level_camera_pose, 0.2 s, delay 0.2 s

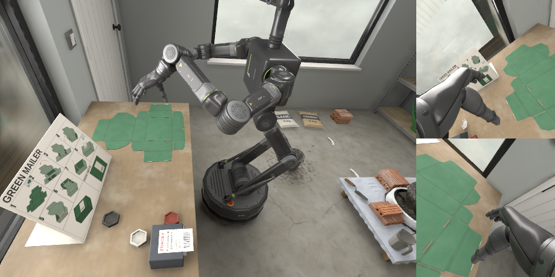R -273 699 1195, 3 100 1, -99 3 -13, 96, tips 15 -12 123, 21 106 124, 4 106 125, -13 107 122, -28 104 102. L -192 492 784, 1 100 0, 99 -1 11, 96, tips 15 12 123, 21 -106 124, 4 -106 125, -13 -107 122, -28 -104 102. Base. Camera 1624, 6 66 75, 100 -9 0
R432675549503600501401503487096t500500500i500500500m500500500r500500500l500500500 L452623446501600500599499511096t500500500i500500500m500500500r500500500l500500500 B500500500

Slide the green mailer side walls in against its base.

R432681549 L449648447502600501599498512096
